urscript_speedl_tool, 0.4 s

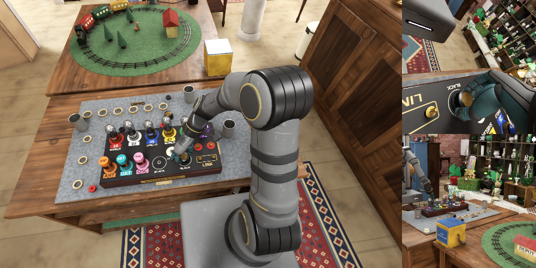R -62 642 328, -1 100 2, -79 0 -62, 33, tips 13 14 105, 18 60 106, 3 59 105. Base. Head -9 56. Camera 725, 0 83 56, 100 0 0

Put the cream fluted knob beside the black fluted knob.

speedl(in_tool([-0.014, -0.027, -0.111, -0.02, 0.01, 0.37]), a=5)
rq_move(112)
set_thumb([0.000, -0.008, 0.000])
set_index([0.000, 0.017, 0.000])
set_middle([0.000, 0.022, 0.000])
set_base([0.000, 0.000, 0.000])
set_head([0.00, 0.00])
